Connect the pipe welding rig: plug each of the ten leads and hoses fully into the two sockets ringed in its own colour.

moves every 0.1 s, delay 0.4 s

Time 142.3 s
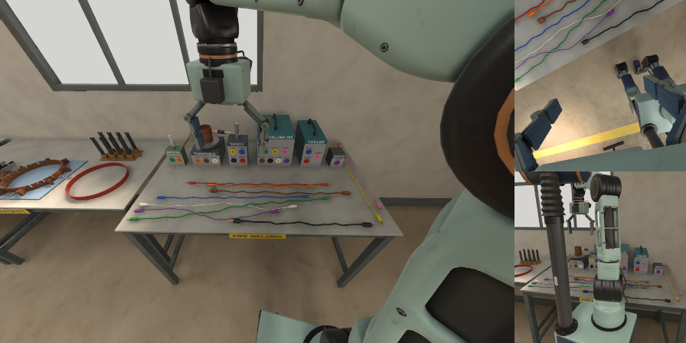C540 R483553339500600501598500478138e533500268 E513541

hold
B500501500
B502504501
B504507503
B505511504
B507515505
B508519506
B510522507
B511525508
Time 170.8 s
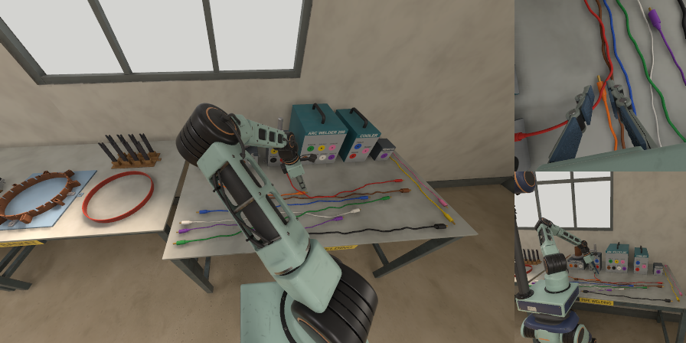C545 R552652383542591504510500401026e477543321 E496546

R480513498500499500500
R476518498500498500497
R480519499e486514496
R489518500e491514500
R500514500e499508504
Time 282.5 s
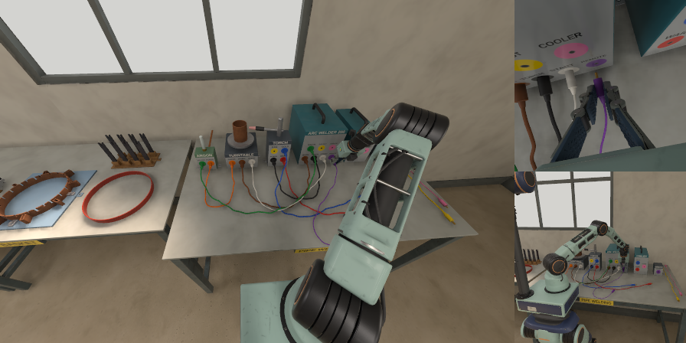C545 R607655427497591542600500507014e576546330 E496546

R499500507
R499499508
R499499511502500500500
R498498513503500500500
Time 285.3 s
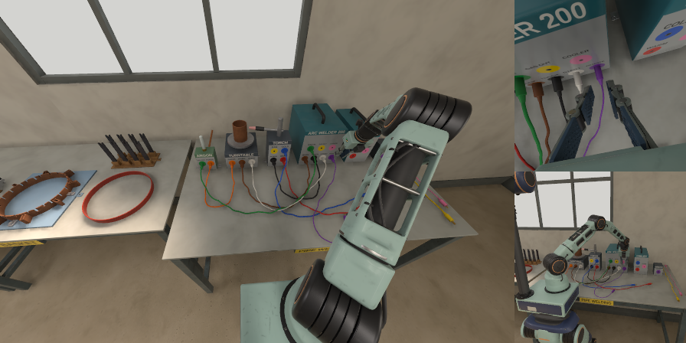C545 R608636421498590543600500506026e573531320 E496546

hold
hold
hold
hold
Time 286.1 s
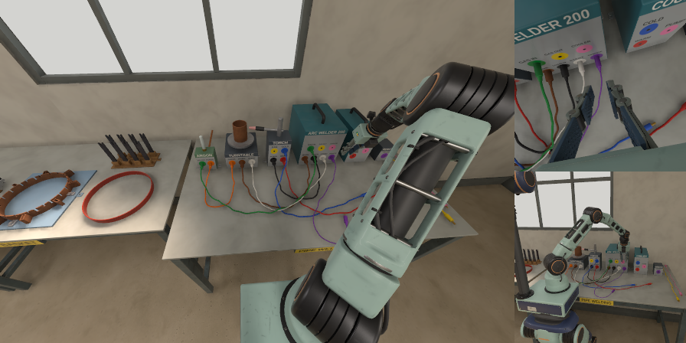C545 R608626413497591542600500506026e571525314 E496546

B500485500
B500482500
B501479500
B501477500
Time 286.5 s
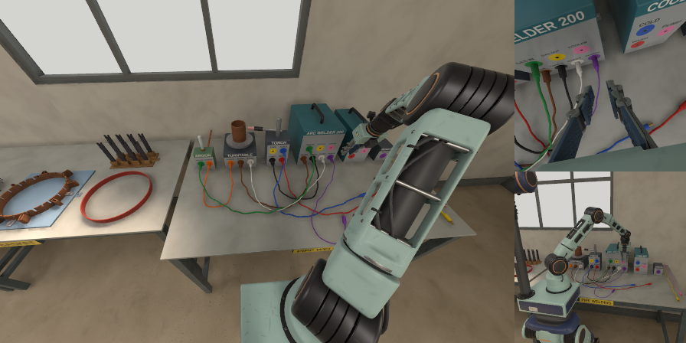C545 R608626413497591542600500506026e571525314 E496546

B501474500
B500471500
B500469500
B500467500
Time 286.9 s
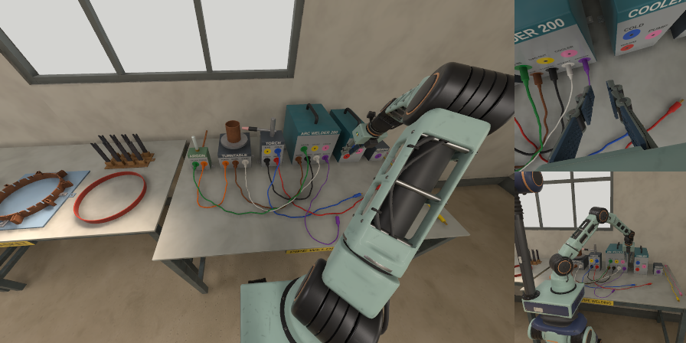C545 R608626413497591542600500506026e570525314 E496546

B501466500
B501464500
B501463500
B500462500
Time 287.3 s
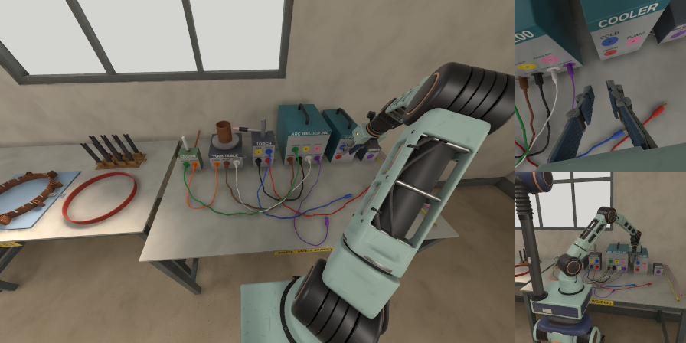C545 R608626413497591542600500506026e570525314 E496546

B500462500
B501461500
B501461500
B501461500
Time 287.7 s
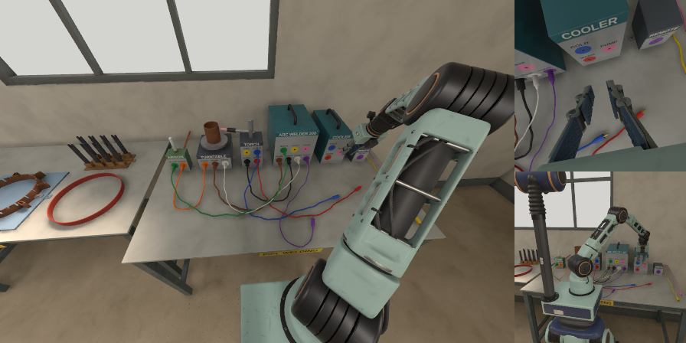C545 R608626413497591542600500506026e569525314 E496546

B501462500
B501463500
B500463500
B500465500
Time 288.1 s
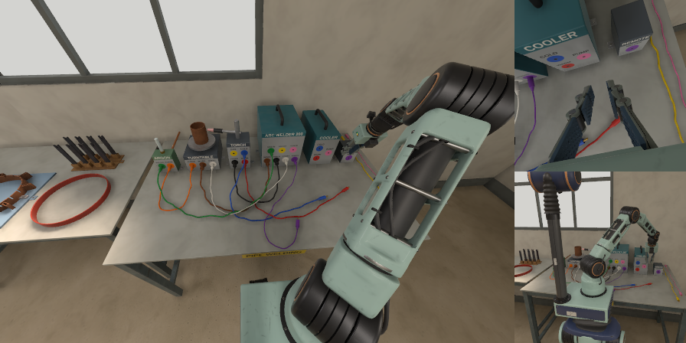C545 R608626413497591542600500506026e569525314 E496546

B501466500
B501468500
B500470500
B500473500
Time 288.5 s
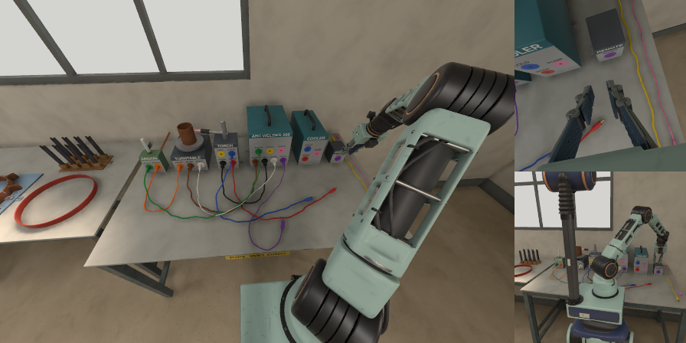C545 R608626413497591542600500506026e569525314 E496546

B501475500
B501478500
B500481500
B500484500
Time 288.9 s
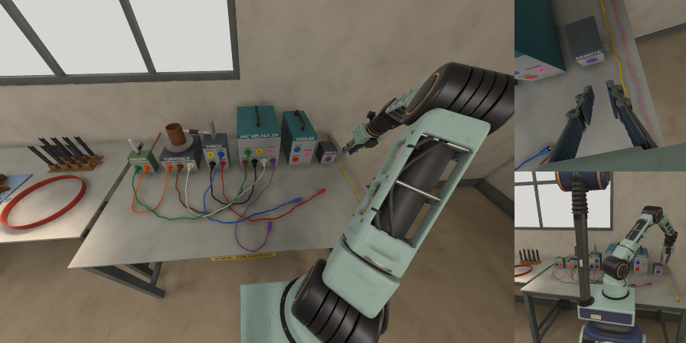C545 R608626413497591542600500506026e570525314 E496546

B500486500
B500489500
B500493500
hold
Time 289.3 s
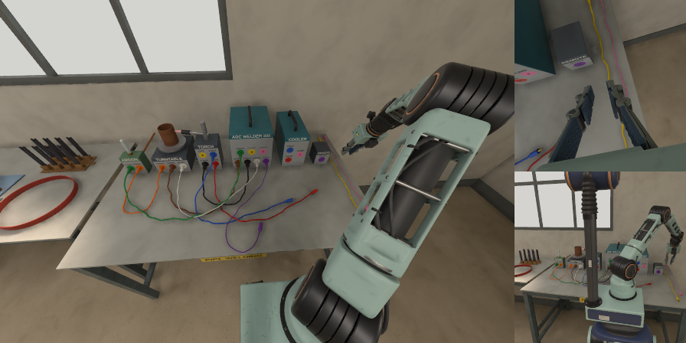C545 R608626413497591542600500506026e570525314 E496546

hold
hold
R494504496500504500500
R486509491500510500500
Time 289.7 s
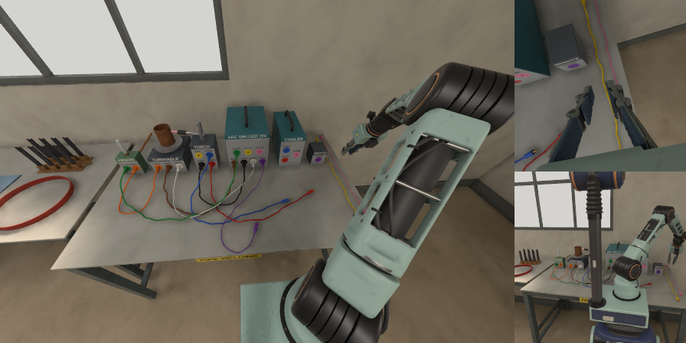C545 R608626413497591542600500506026e571525314 E496546

R473515483500519500500
R463521476500526499500
R457525471500531499500
R455527469499533500500e440488508
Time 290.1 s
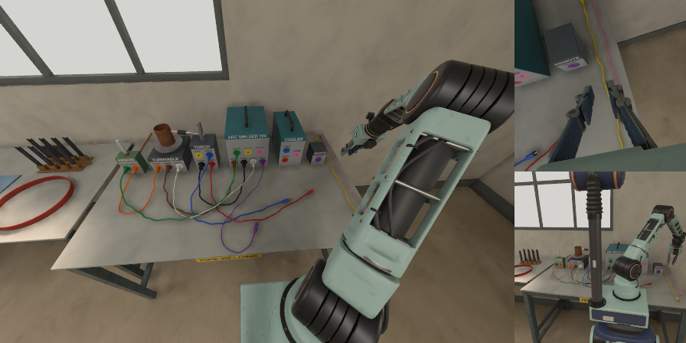C545 R605628411500591542600500500026e568523314 E496546

R457526470499532500500e439496511
R460524473499529499500e437502513
R460523474499528499500e433509513
R461523475500528500500e431515511
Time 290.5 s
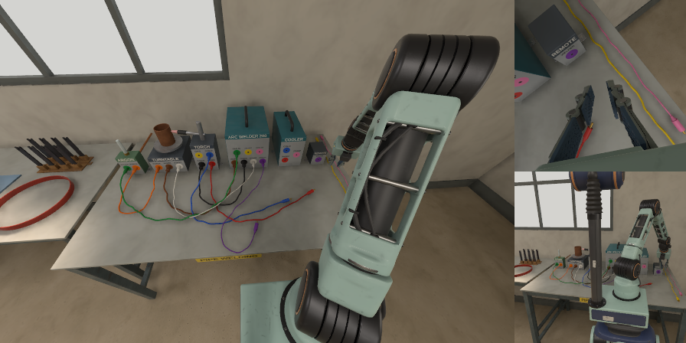C545 R590637401515590540593500463026e553516314 E496546

R467518479500523500500
R478512486500515499500
R489507493499508500500
R496503497
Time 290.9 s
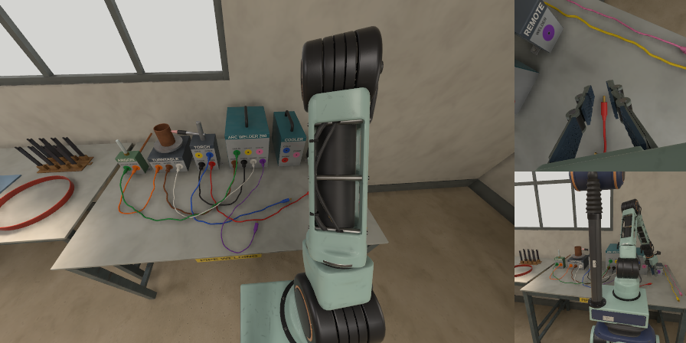C545 R573647389531591529569500428026e527516319 E496546

hold
R499500500500500500500
hold
hold
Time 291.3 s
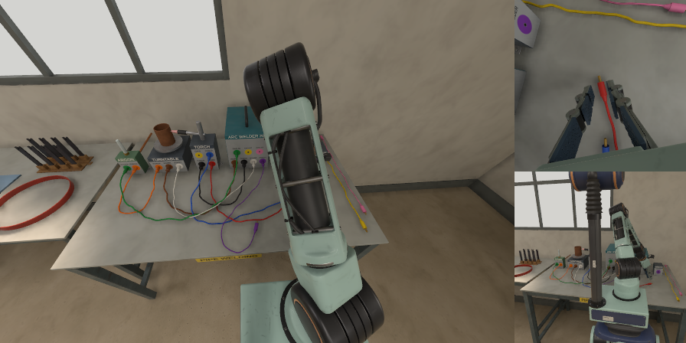C545 R564652384536591523553500415026e508522321 E496546

R500506501
R499513501500499500500
R499521501
R500524502500499500500
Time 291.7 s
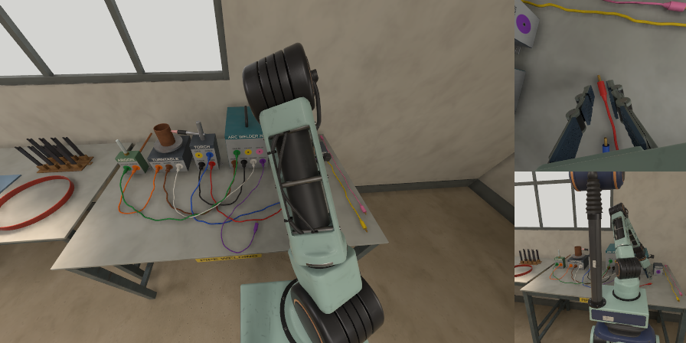C545 R564652384536591523553500415026e508522321 E496546

R499523501
R500518501
R500511500
R500506500
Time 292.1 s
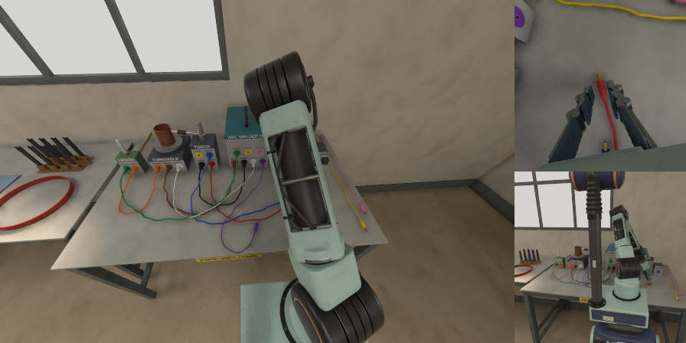C545 R564659385536591523554500416026e508525324 E496546

hold
hold
R500500500500500500474
hold
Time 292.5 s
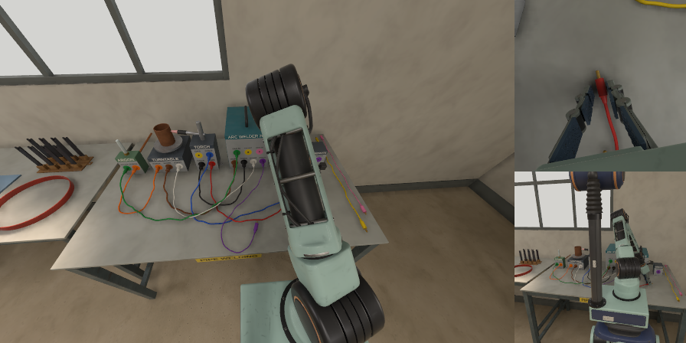C545 R564665385536591523554500416026e508530329 E496546

hold
hold
hold
hold
hold
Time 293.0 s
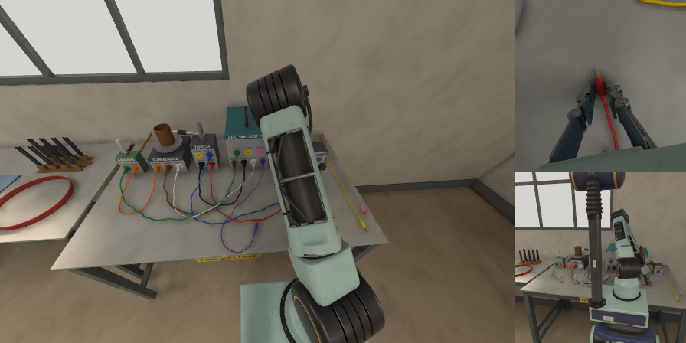C545 R564666385536591523554500416019e508530330 E496546

hold
R500495501500499500500
R498489502500497500500
R495479506500493500500
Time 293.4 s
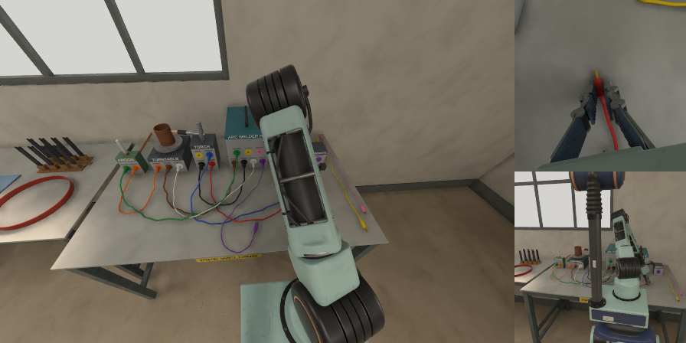C545 R564666385536591523554500416015e508530330 E496546

R491472511500487500500
R484471518500480500500
R480476523500474500500
R477484528500471500500
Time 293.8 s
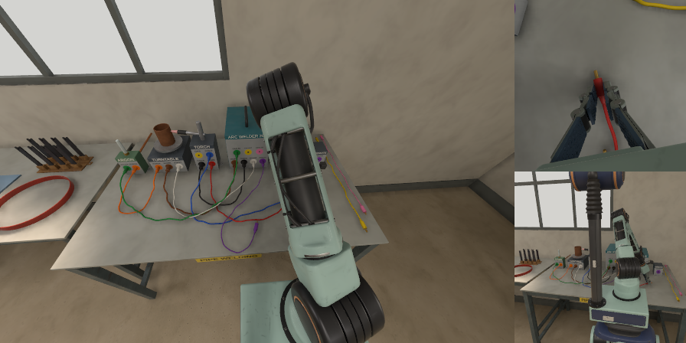C545 R564664385535591524556500417014e509528328 E496546

R474491530500469501500
R473496530499469501500
R474496531500469501500
R477500530501472501500
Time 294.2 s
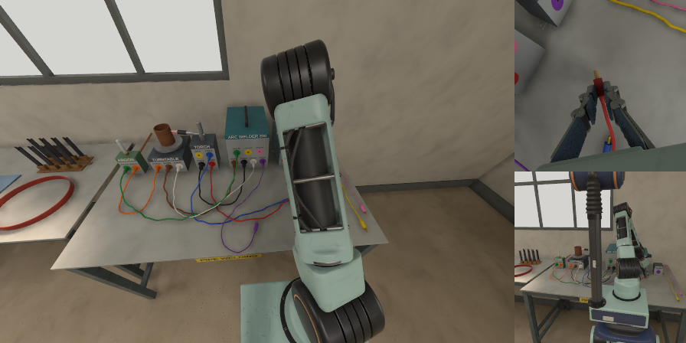C545 R556651394526590534580499440014e519518320 E496546

R480504528501476501500
R485510525500482501500
R490514522500488501500
R494513515500494501500
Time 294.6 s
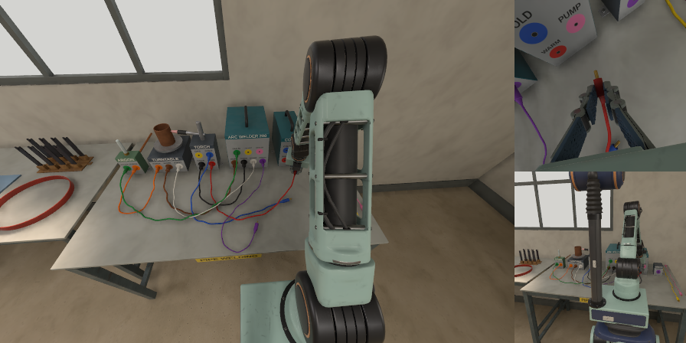C545 R546649405511591540597499477014e531518321 E496546

R497509509
R499504504501499500500
hold
hold
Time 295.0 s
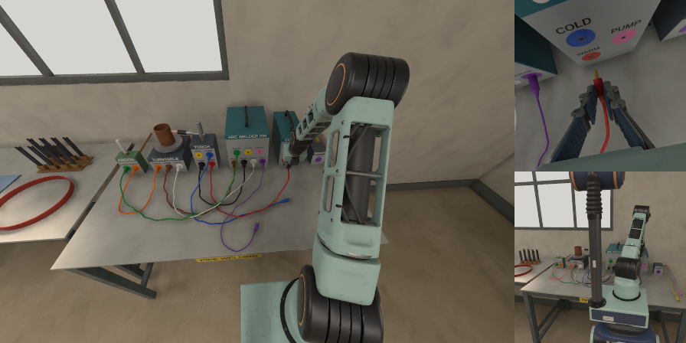C545 R539653417498591542600500506014e543526329 E496546

hold
R501500504
R502500508
R502500508
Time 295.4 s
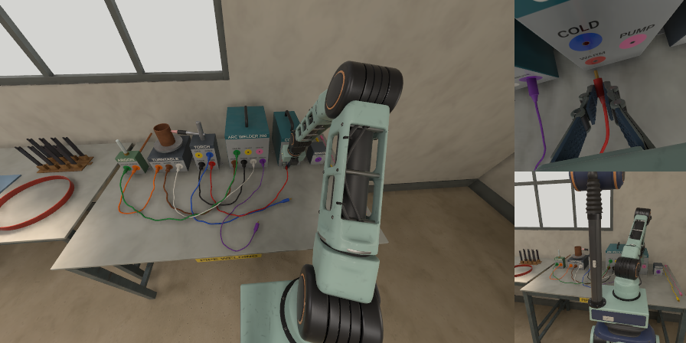C545 R539655419497590542600500507014e544527330 E496546

R501500507
R500500506
R499500507
R499500509
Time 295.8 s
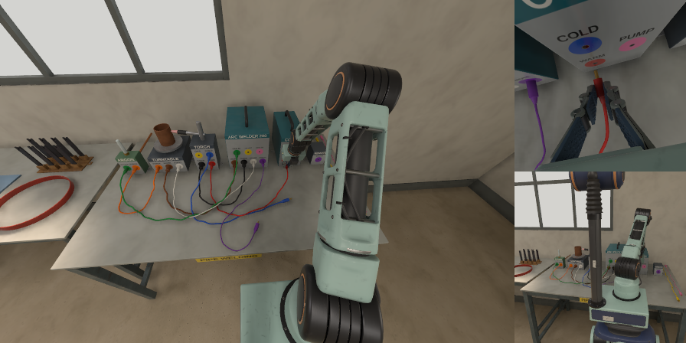C545 R539655421497591542600500507014e544528330 E496546

R499499511501500500500
R498499514502500500500
R498498514503500500500
R498497516505500500500
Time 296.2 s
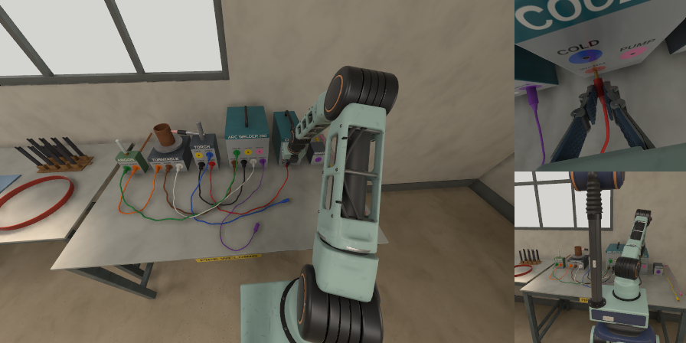C545 R540655424497591542600500507014e544530332 E496546

R497496519506500501500
R497495520506500501500
R497495521506499500500
R497495519506499500500
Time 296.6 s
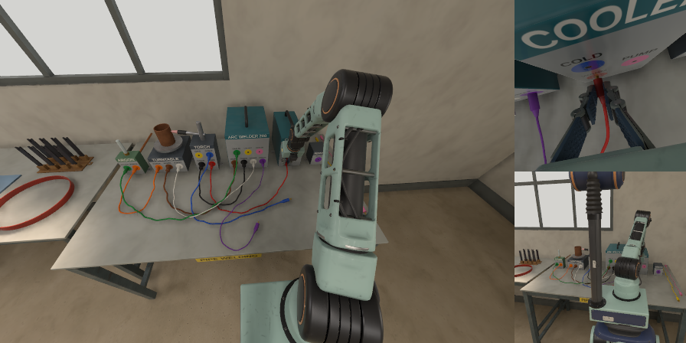C545 R539655427498591542600499506014e544531334 E496546

hold
hold
R498497509502500500500
R499499502499500500512
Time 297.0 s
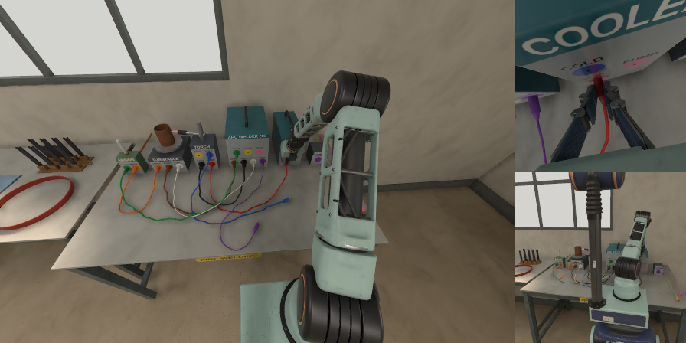C545 R539655428498590543600499506014e544532334 E496546

R499500500
hold
hold
R501499500
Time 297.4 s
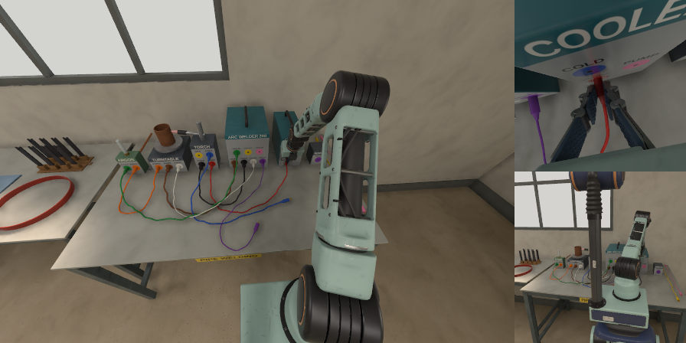C545 R539655428498591542600499507016e544532334 E496546

R501495497500501500500
R502490493500502500500
R504484483500508500500
R508480474500515500500
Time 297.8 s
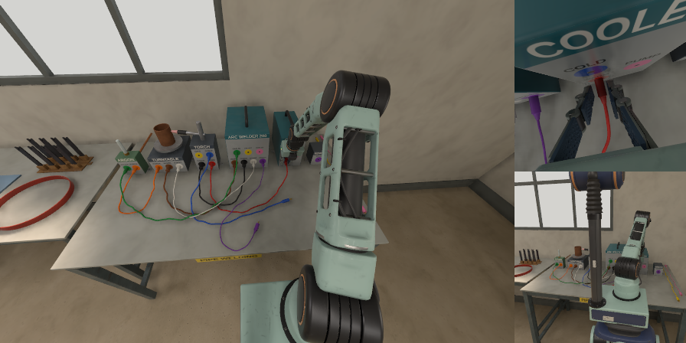C545 R539655427498591542600499507027e544532333 E496546

R512479466500522500500
R517482462499529500500
R522489463499532500500
R525495467500533499500
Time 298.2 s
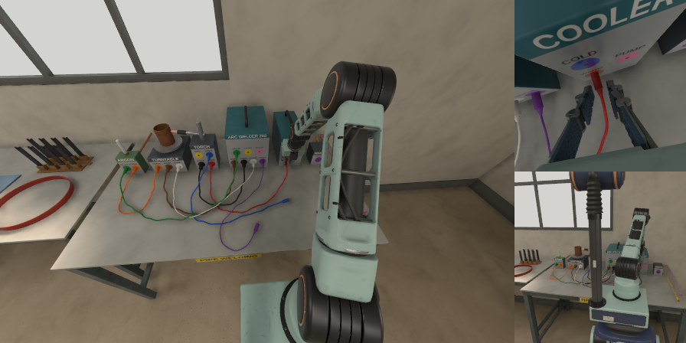C545 R540650422501590543600500498027e541527330 E496546

R528500471499533499500
R528502473499533499500
R529503473499534499500
R529503473500534499500
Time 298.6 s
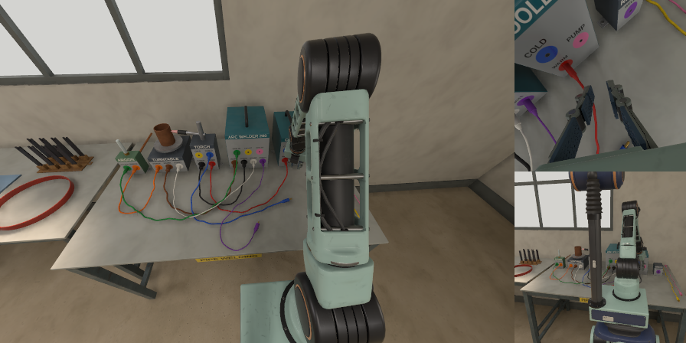C545 R549643407518591539590501457027e526517320 E496546

R529504473500533499500e485511508
R529504472499533499500
R528504472499534500500
R527504474500533500500
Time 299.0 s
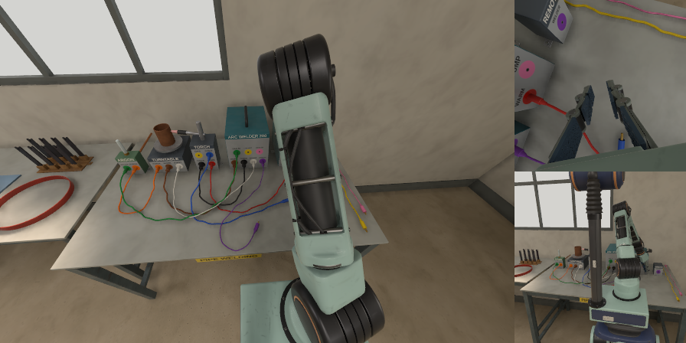C545 R561644394534591525559500419027e513519319 E496546

R528503473500533499500
R528503473500532499500
R528503473500533500500
R528504473500533500500
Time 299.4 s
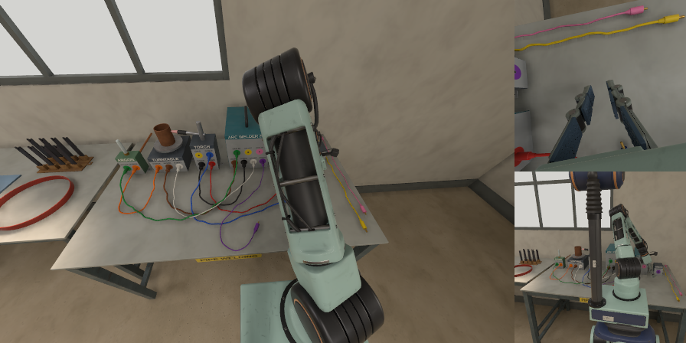C545 R573646383541591505512500401027e508523323 E496546

R527504473499532500500
R527503473499532500500
R527503473500533500500
R527503473500533499500
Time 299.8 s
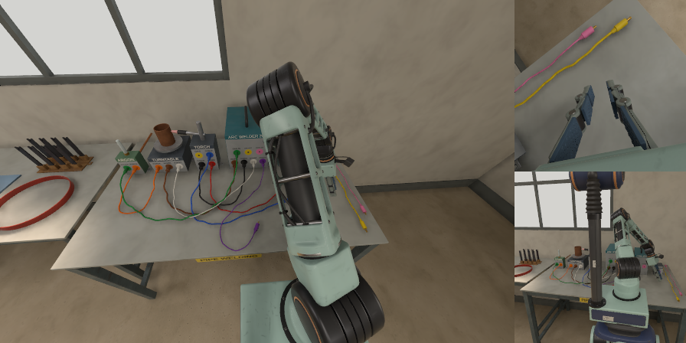C545 R586648369538591483458500409027e511531331 E496546

R526504473500532500500
R527504473500532500500
R526505475500530500500
R523506478500527500500
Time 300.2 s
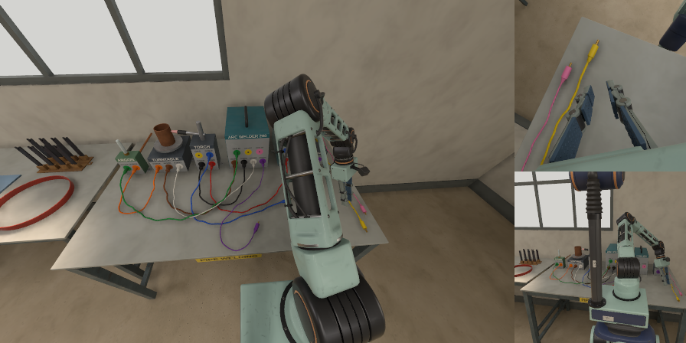C545 R598649357525591466420500440027e520538338 E496546

R516505484500519500500
R510503489500512499500
R505502495500505499500
hold
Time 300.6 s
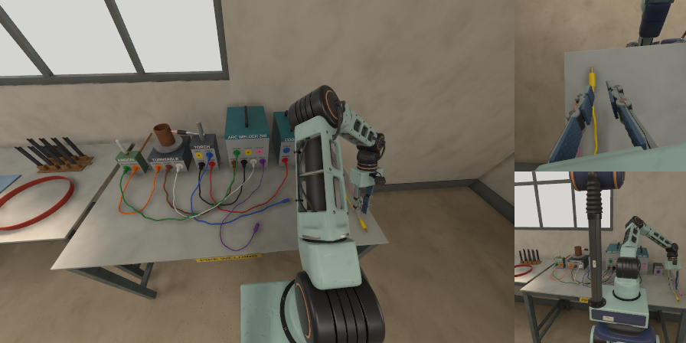C545 R609651347507591458402500482027e535544343 E496546

R500500500500500500500
hold
R500501500
R502505501
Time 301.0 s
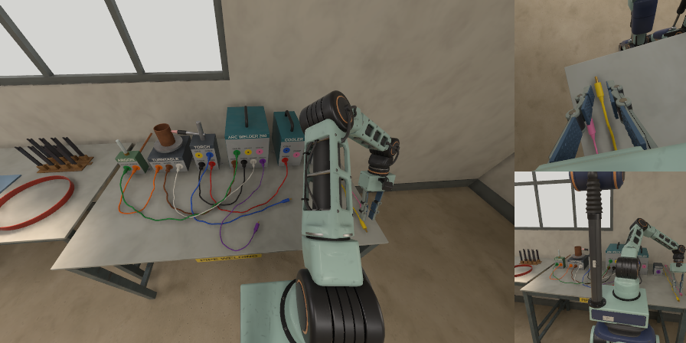C545 R612652343503591458400500493027e539546343 E496546

R503512501
R504520501500499500500
R505526501
R504523501
R501519500
R500512500
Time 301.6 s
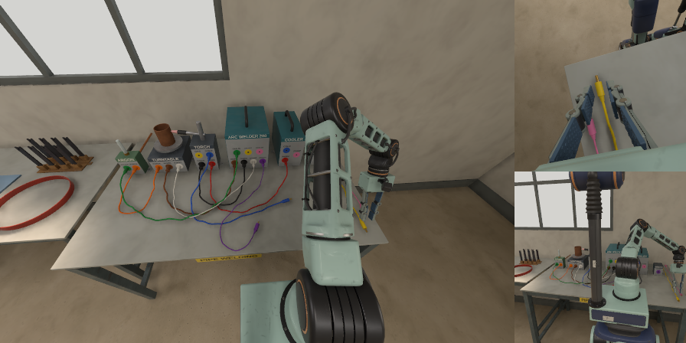C545 R613654344503591458400500493027e540548344 E496546

R500506500
R500502500
hold
hold
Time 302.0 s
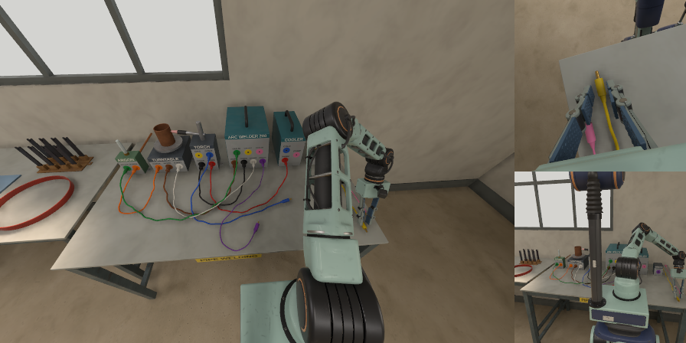C545 R614664344503591458400500492027e543554347 E496546

R500500500500500500474
hold
hold
hold
hold
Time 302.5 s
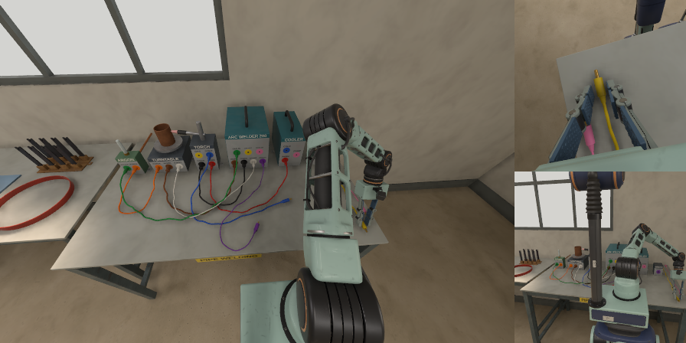C545 R614666344503591458400500492027e543555347 E496546

hold
hold
hold
hold
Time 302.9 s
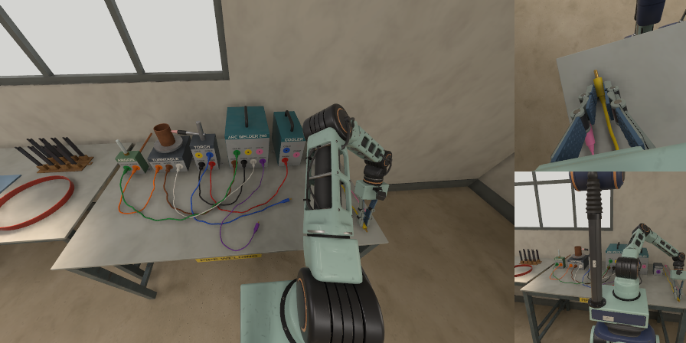C545 R614666344503591458400500492015e543555347 E496546

hold
Re503496498
Re510490494
R500500500e515485491
Re517484490
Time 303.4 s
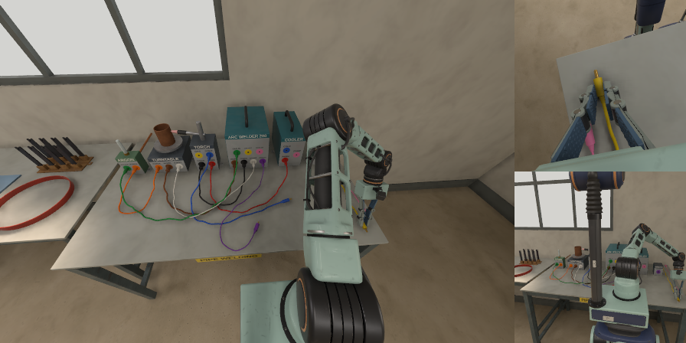C545 R614666344503591458400500492014e543555347 E496546

R499498500e514486490
R498494500500499500500e508487491
R495486499500496500500e498483492
R488474499500490500500
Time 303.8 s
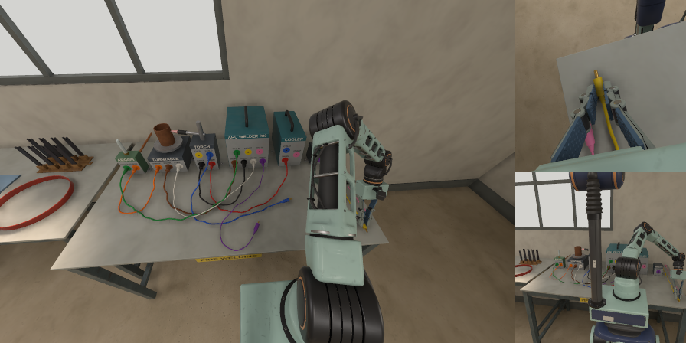C545 R614666344503591458400500492014e548550344 E496546

R478464498500483500500
R468457498500476500500
R462457497499472500500
R457462496499471500500
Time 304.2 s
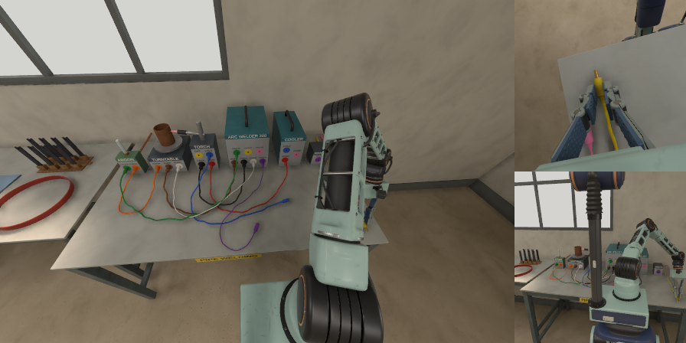C545 R613663344505591458401500490014e549545341 E496546

R454472496499471501500
R451483497498471501500
R449491497498471500500
R449495496499472500500
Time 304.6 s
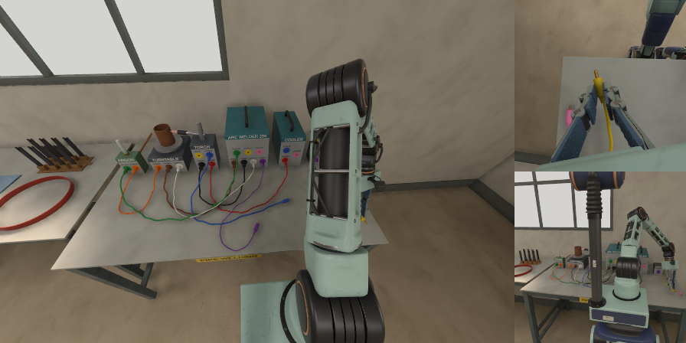C545 R598644343521591464412501453014e529521325 E496546

R448496496500472501500e487480458
R448497496500473501500
R448497497499473501500
R447496497499472500500
